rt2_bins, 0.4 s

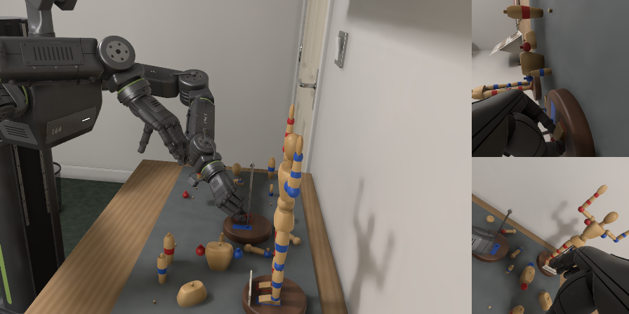R 529 -208 243, 0 0 -100, 100 0 0, 81, tips 13 -10 103, 18 89 104, 3 90 105, -11 90 102, -24 88 86. L 655 -42 41, 73 19 -65, -26 96 -1, 5, tips 13 -27 104, 13 -50 105, 6 -38 53, -8 -34 48, -18 -34 43. Base. Camera 892 -852 538, -29 88 -38, 94 33 6

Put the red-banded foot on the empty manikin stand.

0 128 128 128 128 128 128 0 128 128 128 128 128 128 128 128 128 128 128 128 128 128 128 128 129 130 128 128 128 244 127 138 130 127 118 131 128 128 128 128 129 128 128 129 128 128 128 128
